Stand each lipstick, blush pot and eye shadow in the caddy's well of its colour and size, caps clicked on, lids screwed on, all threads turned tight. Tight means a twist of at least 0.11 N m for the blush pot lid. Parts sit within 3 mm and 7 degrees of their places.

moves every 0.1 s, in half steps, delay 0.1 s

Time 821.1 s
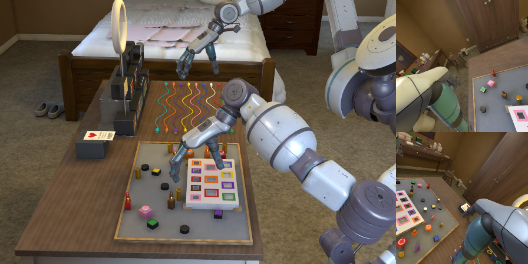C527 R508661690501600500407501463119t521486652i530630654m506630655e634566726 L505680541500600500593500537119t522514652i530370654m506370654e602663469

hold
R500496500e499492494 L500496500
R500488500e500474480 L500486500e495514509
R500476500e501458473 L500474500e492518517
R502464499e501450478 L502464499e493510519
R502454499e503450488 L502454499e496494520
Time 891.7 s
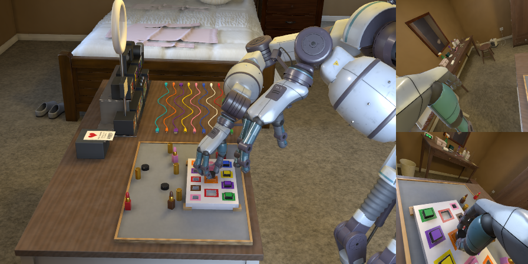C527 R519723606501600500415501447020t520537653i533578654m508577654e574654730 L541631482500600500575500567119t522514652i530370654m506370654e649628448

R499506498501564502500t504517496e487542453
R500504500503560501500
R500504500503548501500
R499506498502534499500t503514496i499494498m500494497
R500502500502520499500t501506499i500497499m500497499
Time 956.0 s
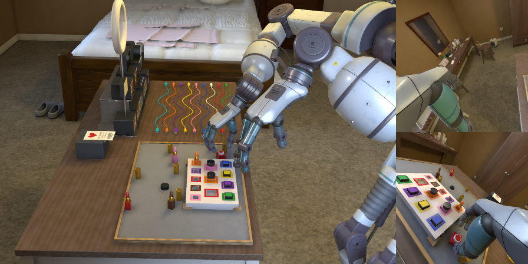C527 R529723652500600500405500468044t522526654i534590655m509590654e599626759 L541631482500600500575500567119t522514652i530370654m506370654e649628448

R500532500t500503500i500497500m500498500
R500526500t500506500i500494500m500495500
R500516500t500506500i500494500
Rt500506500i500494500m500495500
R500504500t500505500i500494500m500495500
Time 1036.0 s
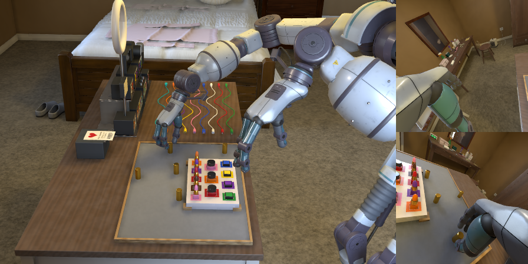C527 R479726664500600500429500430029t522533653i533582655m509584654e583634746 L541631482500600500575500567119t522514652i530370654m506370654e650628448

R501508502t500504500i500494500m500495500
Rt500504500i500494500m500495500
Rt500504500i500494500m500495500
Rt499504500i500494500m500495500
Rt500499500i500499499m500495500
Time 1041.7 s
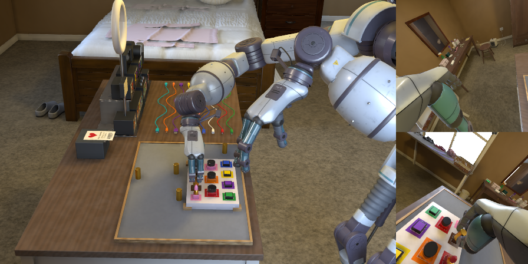C527 R505719592501600496499496400008t521542653i533572654m508569653e560649714 L541631482500600500575500567119t522514652i530370654m506370654e650628448

hold
R500502500t502516495i499492498m500495498
Rt502511496i499494498m500496498
Rt501504499i500498499m500499499
R500500500t500499500i499500500m500500499
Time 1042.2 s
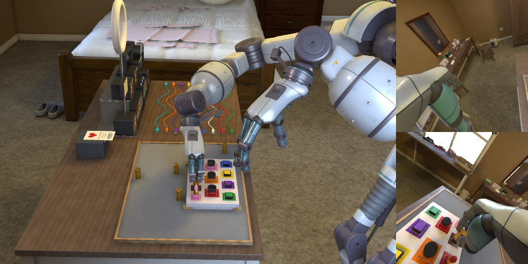C527 R505719592501600496499496400009t521542653i534573654m509569653e560649714 L541631482500600500575500567119t522514652i530370654m506370654e650628448

Ri499501500m500501500
hold
Rt500500499i500501500m500501501
Rt500498499i500503499m500503500
Rt500493500i500508500m500511501
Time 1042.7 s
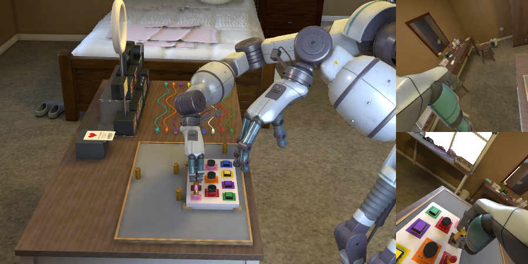C527 R505719592501600496499496400012t521540652i533575654m508571653e560649714 L541631482500600500575500567119t522514652i530370654m506370654e650628448

R500498500t500491501i500511500m500514501
R499486498t501494501i500507501m500510501
R496472497500502500500i500502500
R487460491502508499500i500499500
R474458483502514499500
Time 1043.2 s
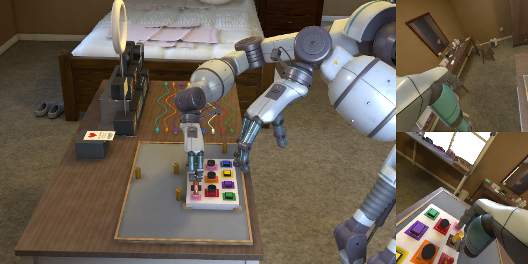C527 R504715592501600496498496400032t521532653i533584654m509584654e560648715 L541631482500600500575500567119t522514652i530370654m506370654e650628448

R461470474504520500500
R453492471505524502500e478488466
R455514470505524502500
R462528476503520501500
R474538483503514501500
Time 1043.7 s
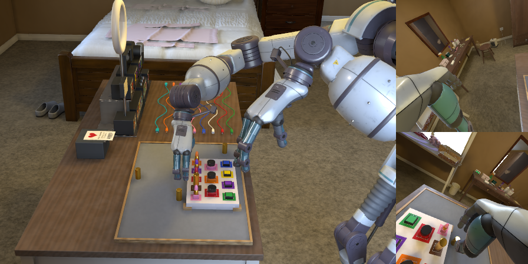C527 R494712585500600500479500402031t521532653i533584654m509584654e555645708 L541631482500600500575500567119t522514652i530370654m506370654e650627448

R484540490501510502500
R493534494
R499524498
R500512500
R501506502
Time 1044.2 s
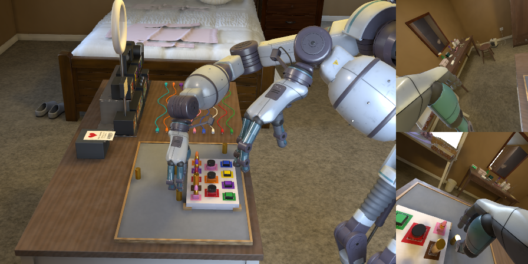C527 R491720583500600500473500404031t521532653i533584654m509584654e555649703 L541631482500600500575500567119t522514652i530370654m506370654e650627448

hold
hold
hold
R498510501
R498522501
R498530501
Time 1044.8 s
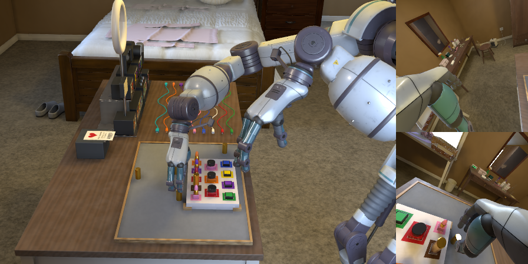C527 R491721583500600500473500404031t521532653i533584654m509584654e555650703 L541631482500600500575500567119t522514652i530370654m506370654e650627448

R498530501t500502500i500499500m501499500
R500524500t500505500i500496500m501495500e498504496
R502516499
R500506500t500504500i500496500m500495500
R500504500t500504500i500496500m500495500
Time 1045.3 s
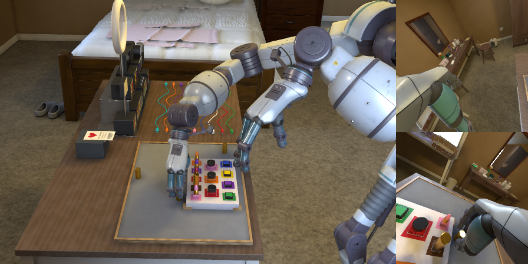C527 R490727583500600500473500404023t522536653i533580654m509580654e555652702 L541631482500600500575500567119t522514652i530370654m506370654e650628448

Ri500496500m500495500
Rt500504500i500496500m500495500
Rt500504500i500496500m500495500
R502498499t500504500i500496500m500495500
R504486498500502500500t499499500i500495500m499500500
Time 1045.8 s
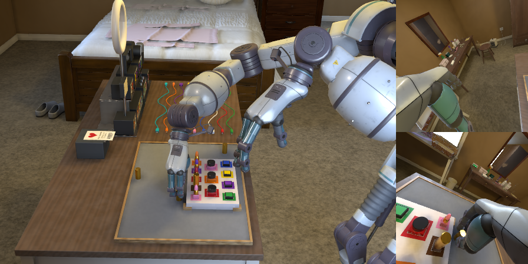C527 R490728583500600500473500404013t522540653i534575655m509573655e555652702 L541631482500600500575500567119t522514652i530370654m506370654e650628448

R507470497500504500500t500505498i500498499m499497498
R519446493500510500500t501515495i499495498m499493496
R531428490498516501500t503523493i498493497m499490496
R542418487496520502500t502518495m500492497
R548422484496524502500t502519494i498491497m500491496
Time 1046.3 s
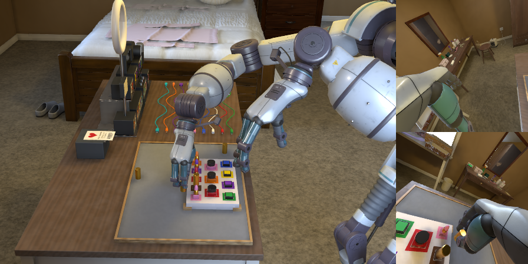C527 R495715582499600499465499406009t522543653i534574654m508571654e555648706 L541631482500600500575500567119t522514652i530370654m506370654e649628448

R544444486498522501500t502521493i498489496m500490495e504480518
R535468486498518501500t502522492m499489495e502488510
R524492491497512499500
R515508495499508498500
R505514497
